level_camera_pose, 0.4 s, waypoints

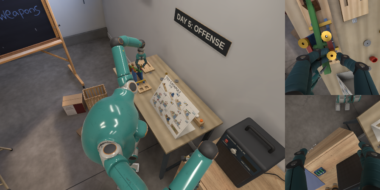R 247 865 276, 0 100 0, 12 0 99, 126, tips 0 -75 146, 12 74 147, -12 74 147. L -18 1013 1256, 0 100 -1, 99 0 13, 17, tips 0 17 145, 12 -17 146, -12 -16 146. Base. Camera 1204, 0 75 66, 100 1 0
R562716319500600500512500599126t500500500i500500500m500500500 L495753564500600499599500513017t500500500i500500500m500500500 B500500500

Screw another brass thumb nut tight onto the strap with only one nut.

L496756564500600499600500492002t500489496i500507497m500508497
